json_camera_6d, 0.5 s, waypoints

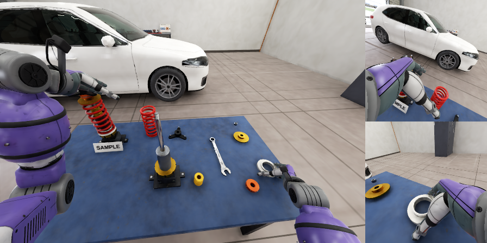R 415 230 587, -27 22 94, 90 -28 32, 71, tips 15 -12 123, 15 104 124, 6 44 75, -10 40 67. L -260 -107 429, 50 21 84, 70 46 -54, 96, tips 15 12 123, 21 -106 124, 4 -106 125, -13 -107 122. Base. Camera 1266, 0 -76 -65
{"right": {"position": [0.415, 0.230, 0.587], "rotation": [-0.330, -0.935, 0.129, 0.905, -0.275, 0.325], "gripper": 0.071, "thumb": [0.015, -0.012, 0.123], "index": [0.015, 0.104, 0.124], "middle": [0.006, 0.044, 0.075], "ring": [-0.010, 0.040, 0.067]}, "left": {"position": [-0.260, -0.107, 0.429], "rotation": [0.501, -0.862, -0.081, 0.705, 0.461, -0.540], "gripper": 0.096, "thumb": [0.015, 0.012, 0.123], "index": [0.021, -0.106, 0.124], "middle": [0.004, -0.106, 0.125], "ring": [-0.013, -0.107, 0.122]}, "base": [0.000, 0.000, 0.000]}

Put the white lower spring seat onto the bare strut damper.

{"right": {"position": [0.415, 0.232, 0.589], "rotation": [-0.330, -0.935, 0.130, 0.905, -0.275, 0.324], "gripper": 0.054, "thumb": [0.015, -0.008, 0.125], "index": [0.016, 0.099, 0.125], "middle": [0.006, 0.044, 0.075], "ring": [-0.010, 0.039, 0.067]}, "left": {"position": [-0.260, -0.107, 0.429], "rotation": [0.501, -0.862, -0.082, 0.705, 0.461, -0.540], "gripper": 0.096, "thumb": [0.015, 0.012, 0.123], "index": [0.021, -0.106, 0.124], "middle": [0.004, -0.106, 0.125], "ring": [-0.013, -0.107, 0.122]}, "base": [0.000, 0.000, 0.000]}
